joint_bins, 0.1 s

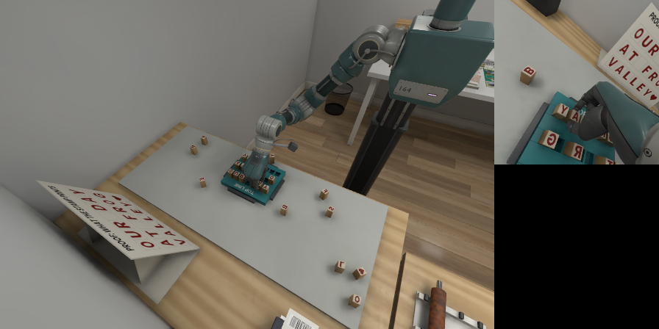R joints 2 33 10 106 33 -77 3, 494 -350 882, -4 2 -100, 100 -4 -5, 8, tips 15 29 124, 16 59 126, 7 45 63, -10 43 56, -22 42 51. Torso joints 765. Base. Camera 947 -89 1572, -56 -38 -74, -52 85 -4

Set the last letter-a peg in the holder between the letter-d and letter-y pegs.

127 128 128 128 128 129 128 0 128 128 128 128 128 128 128 128 128 128 128 128 128 128 128 128 128 128 128
